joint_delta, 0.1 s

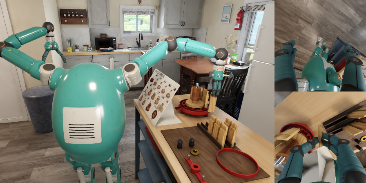R joints 132 74 93 80 57 80 -111, 44 -731 211, 0 0 -100, -97 23 0, 4, tips 0 -10 145, 12 10 147, -12 11 146. L joints 124 99 -73 115 -55 110 0, 323 323 338, 0 0 -100, 64 -77 0, 126, tips 0 75 145, 12 -74 147, -12 -74 147. Torso joints 466. Base. Camera -942 -246 605, 93 -2 -36, -2 -100 1

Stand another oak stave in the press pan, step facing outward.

R522468520495473491393496t500527484i500477488m500480490 B500500500
